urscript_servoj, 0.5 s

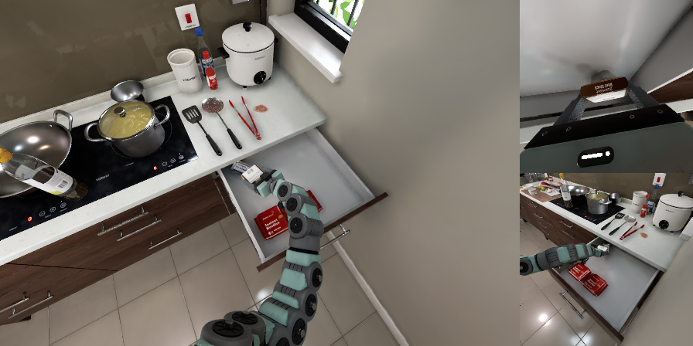R joints -29 4 21 23 83 -23 125, 577 306 792, 15 77 -62, -98 18 -1, 87. Torso joints 266. Base. Camera 271 39 1576, 37 29 -88, 61 -79 0
servoj([-0.5048, 0.0670, 0.3716, 0.3934, 1.4478, -0.3973, 2.1848])
rq_move(54)
set_torso([0.266])
set_base([0.000, 0.000, 0.0000])

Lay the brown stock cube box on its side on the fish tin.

servoj([-0.6976, 0.0965, 0.3308, 0.3366, 1.3412, -0.3602, 2.1815])
rq_move(60)
set_torso([0.268])
set_base([0.000, 0.000, -0.0001])
